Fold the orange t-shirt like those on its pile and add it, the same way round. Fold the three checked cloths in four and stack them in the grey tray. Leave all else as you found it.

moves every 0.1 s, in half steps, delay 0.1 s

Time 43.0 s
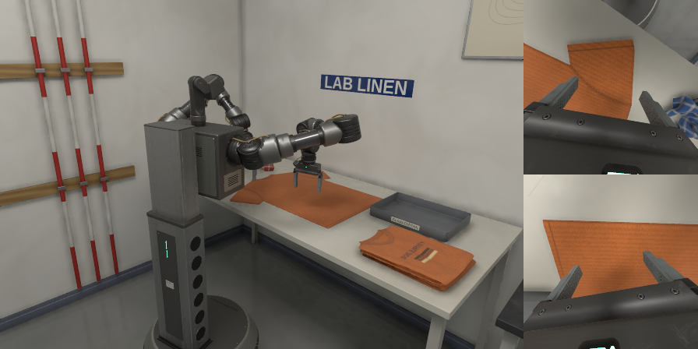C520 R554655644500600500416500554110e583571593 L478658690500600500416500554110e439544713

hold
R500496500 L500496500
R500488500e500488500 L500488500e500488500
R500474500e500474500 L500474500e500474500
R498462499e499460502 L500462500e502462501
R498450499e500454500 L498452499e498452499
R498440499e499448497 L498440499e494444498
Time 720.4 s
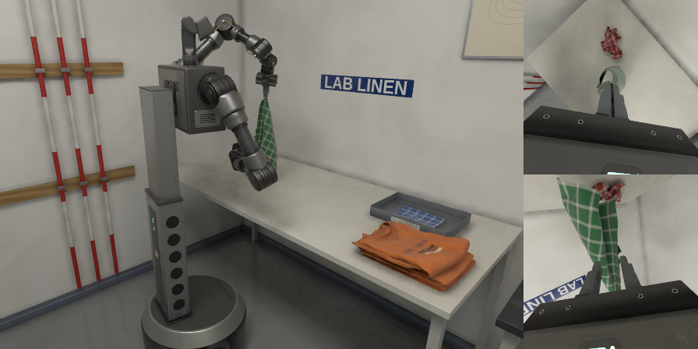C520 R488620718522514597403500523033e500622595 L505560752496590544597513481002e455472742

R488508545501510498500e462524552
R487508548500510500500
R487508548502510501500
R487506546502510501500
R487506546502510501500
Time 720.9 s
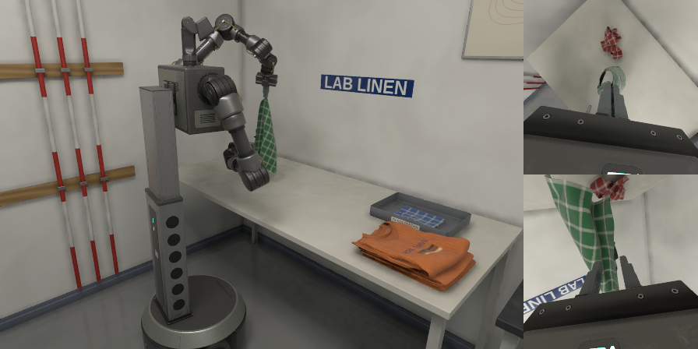C520 R485622728529512595404500529033e492627607 L505560752496590544597513481002e454472742

R489506547500510500500
R487508548501510498500
R487508548501510498500
R487508546500510500500
R489506543502510501500
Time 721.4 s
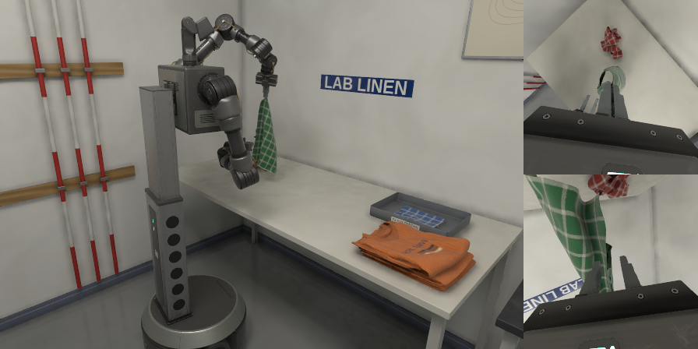C520 R482624740537511592407500537033e481630620 L505560752496590544597513481002e454472742

R491504537502508501500e471498545
R492502527500506500500
R496502516500504500500
R497502508
hold
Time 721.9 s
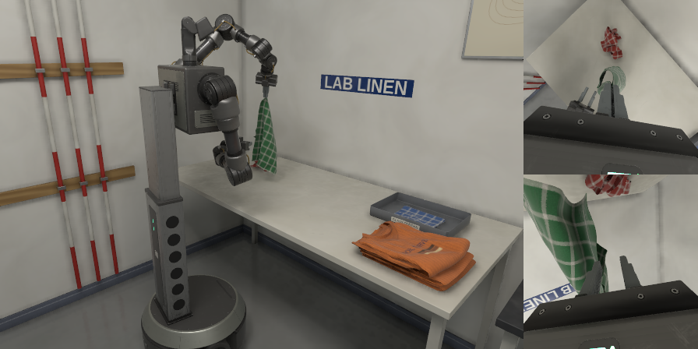C520 R481625748543510590410500543033e474629629 L505560752496590544597513481002e454472742

hold
hold
R499500502
R501502504
R499502508
R500504511
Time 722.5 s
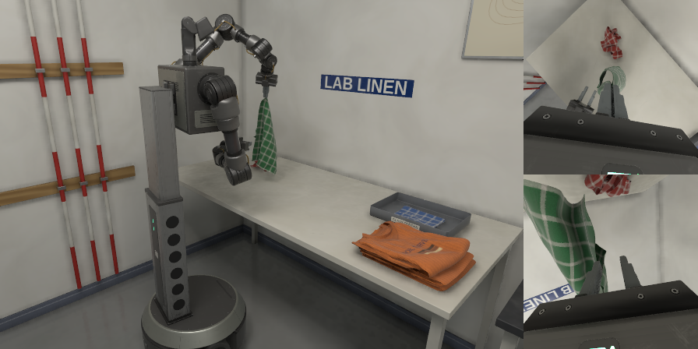C520 R481625749543510590410500543033e474629630 L505560752496590544597513481002e454472742

R501504515
R502504518
R504502518
R504502518
R506502519
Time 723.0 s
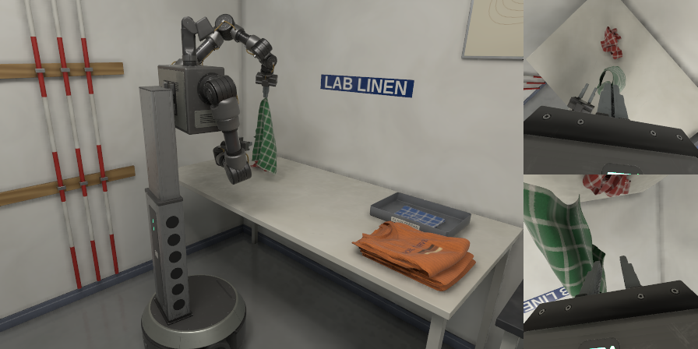C520 R481626752543510590410500543033e474629633 L505560752496590544597513481002e454472742

R506502519
R508502518
R508500518
R512500515
R512500513
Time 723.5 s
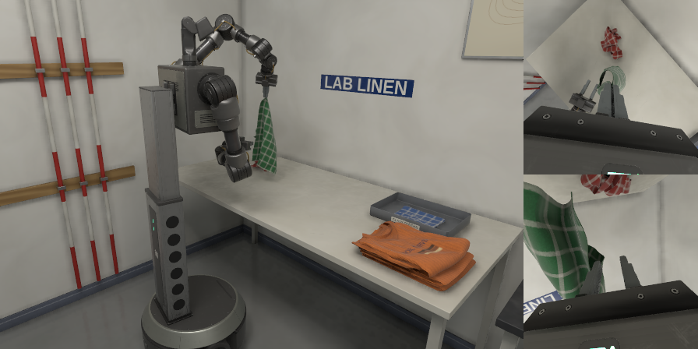C520 R483626757543510590410500543033e475628637 L505560752496590544597513481002e454472742

R517500506
R519500501
R521500495
R519498494
R515496493
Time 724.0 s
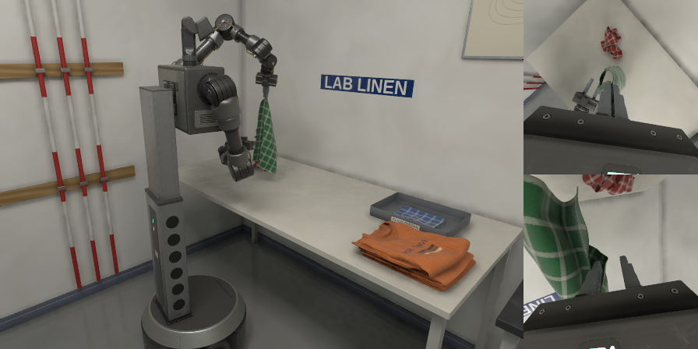C520 R487626758543510590410500543033e477627637 L505560752496590544597513481002e454472742

R514496492
R508496495
R506498496
R503498499
hold
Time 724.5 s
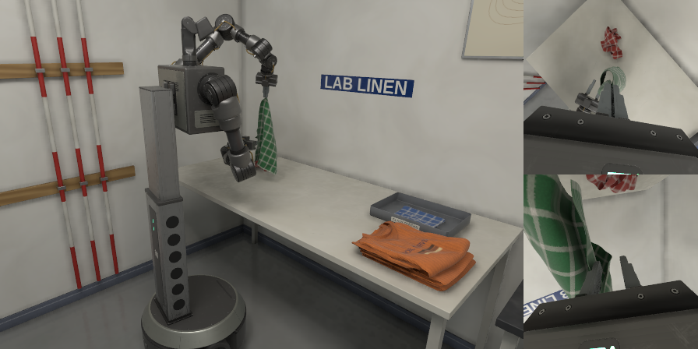C520 R489625756543510590410500543033e479627635 L505560752496590544597513481002e454472742

hold
hold
hold
hold
hold
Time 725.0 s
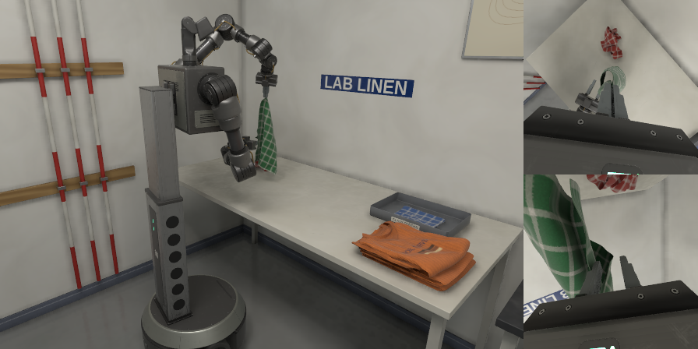C520 R490625756543510590410500543033e479627635 L505560752496590544597513481002e454472742

hold
R499500502
R502500505500498500500e513496505
R505498510500496500500
R506498513500494500500
R505498515500492500500
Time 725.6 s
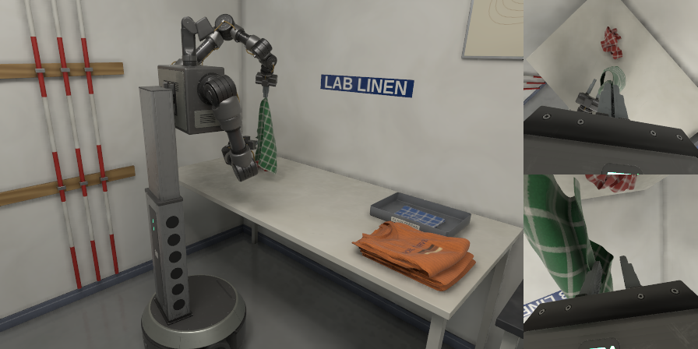C520 R490625758541510591409500541033e481627636 L505560752496590544597513481002e454472742

R505496515500490500500
R500496511500486500500
R495494509500480500500
R492492505500476500500
R492492504500474500500
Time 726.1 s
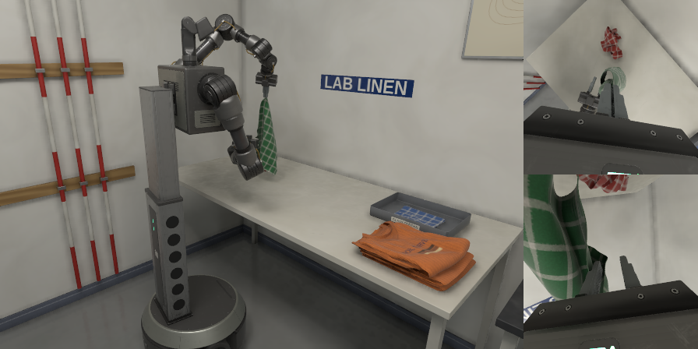C520 R490624761529510595404500529033e490624635 L505560752496590544597513481002e454472742

R490492503500474500500
R490494503500472500500
R489494502500472500500
R492496499500472500500
R490498498500474500500
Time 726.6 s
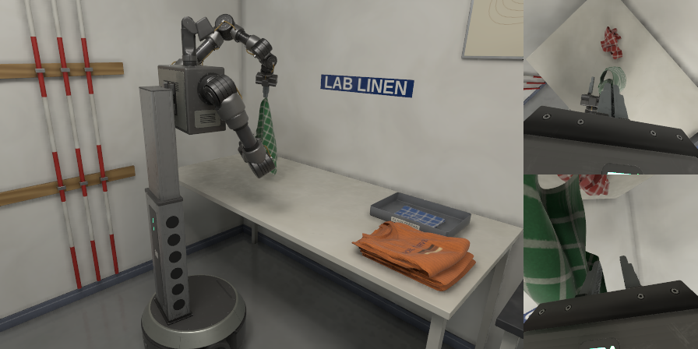C520 R488623761508510599400500508033e502620632 L505560752496590544597513481002e454472742

R490498498500474500500
R490498498500474500500
R489500496500472500500e549468501
R489500496500472500500
R489500494498474499500
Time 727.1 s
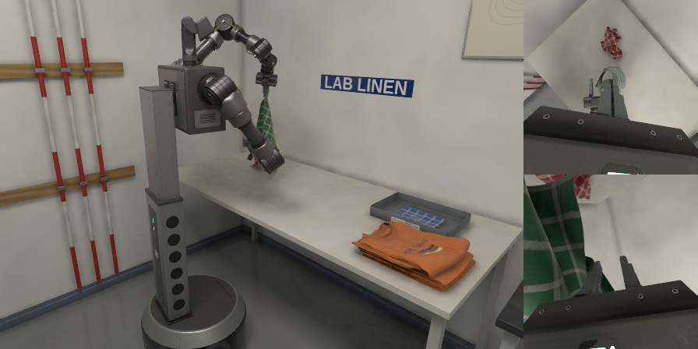C520 R486623761489510599401500489033e510615631 L505560752496590544597513481002e454472742

R489498494500476500500
R489498494500480500500
R493500495500484500500
R494500498500490500500
hold
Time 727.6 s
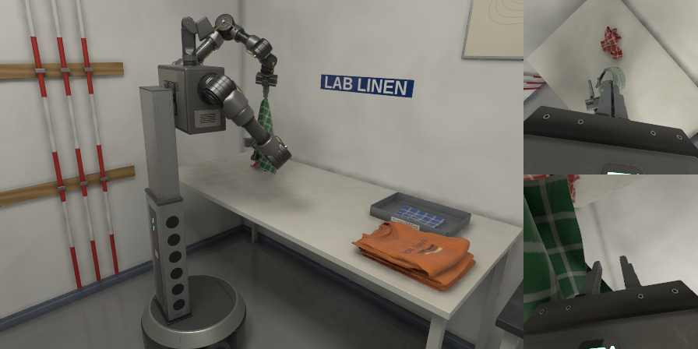C520 R484622759472510596404500472033e518609632 L505560752496590544597513481002e454472742

hold
hold
hold
hold
hold
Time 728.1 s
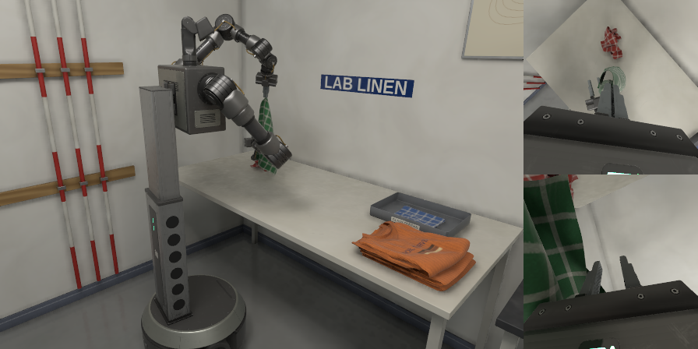C520 R483622759472510595404500472033e518609632 L505560752496590544597513481002e454472742

hold
R501500496
R503500492498504499500
R505500487498508499500
R507500481498512499500
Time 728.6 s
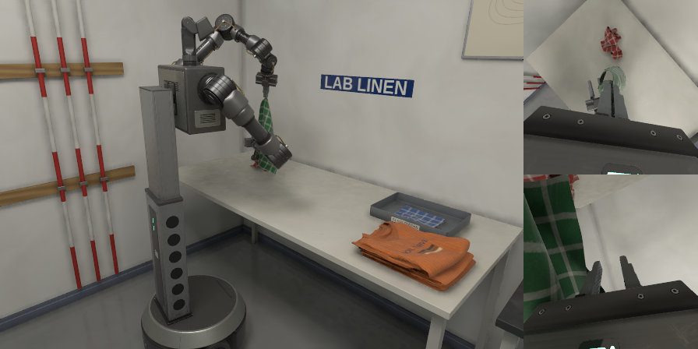C520 R484623759473511596404500473033e518609631 L505560752496590544597513481002e454472742

R509500476498514499500
R510498474496516499500
R508498473496518499500
R508498473496518499500
R507498470496520501500
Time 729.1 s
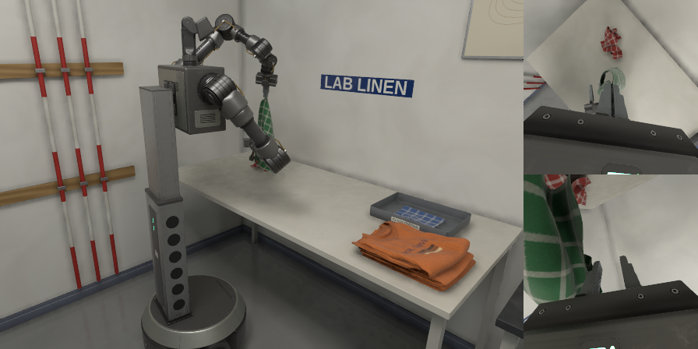C520 R486622753485514598401500485033e516612625 L505560752496590544597513481002e454472742

R507494469494522500500
R503490469492522499500
R503484474492522499500
R502480482492520499500e480514497
R503480491491518501497e482510508
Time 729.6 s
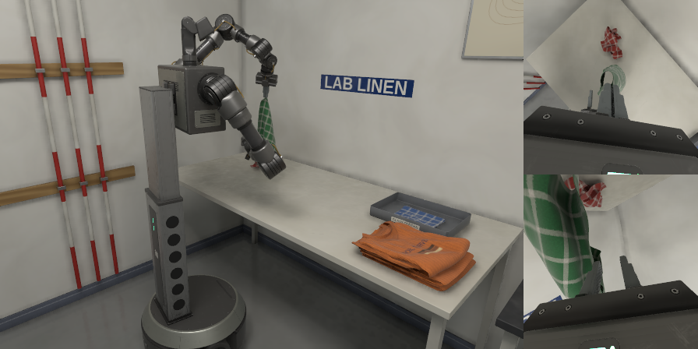C520 R487620746502519598400500502033e511617619 L505560752496590544597513481002e454472742

R503476497491516501500e486508516
R503474499491514501500
R503474499494512500500
R503476499494510500500
R501482498
